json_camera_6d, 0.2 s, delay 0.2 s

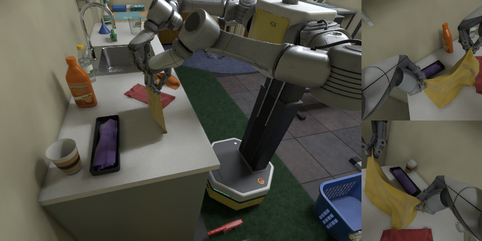R -163 -227 797, -2 79 61, -80 35 -48, 0, tips 17 43 135, 27 52 135, 8 54 137, -11 52 131. L -76 -118 642, -10 63 77, 98 -8 20, 0, tips 18 -47 133, 26 -60 136, 6 -57 134, -11 -54 132. Base. Camera 1505, 3 -75 -66
{"right": {"position": [-0.163, -0.227, 0.797], "rotation": [0.599, 0.501, -0.625, -0.801, 0.352, -0.485], "gripper": 0.000, "thumb": [0.017, 0.043, 0.135], "index": [0.027, 0.052, 0.135], "middle": [0.008, 0.054, 0.137], "ring": [-0.011, 0.052, 0.131]}, "left": {"position": [-0.076, -0.118, 0.642], "rotation": [-0.186, -0.770, 0.610, 0.977, -0.081, 0.196], "gripper": 0.000, "thumb": [0.018, -0.047, 0.133], "index": [0.026, -0.060, 0.136], "middle": [0.006, -0.057, 0.134], "ring": [-0.011, -0.054, 0.132]}, "base": [0.000, 0.000, 0.000]}

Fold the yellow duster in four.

{"right": {"position": [-0.132, -0.250, 0.795], "rotation": [0.599, 0.501, -0.625, -0.800, 0.358, -0.481], "gripper": 0.000, "thumb": [0.020, 0.067, 0.126], "index": [0.022, 0.040, 0.130], "middle": [0.006, 0.045, 0.132], "ring": [-0.011, 0.052, 0.131]}, "left": {"position": [-0.046, -0.154, 0.633], "rotation": [-0.185, -0.770, 0.610, 0.978, -0.083, 0.191], "gripper": 0.000, "thumb": [0.019, -0.063, 0.126], "index": [0.023, -0.048, 0.131], "middle": [0.007, -0.054, 0.133], "ring": [-0.011, -0.054, 0.132]}, "base": [0.000, 0.000, 0.000]}
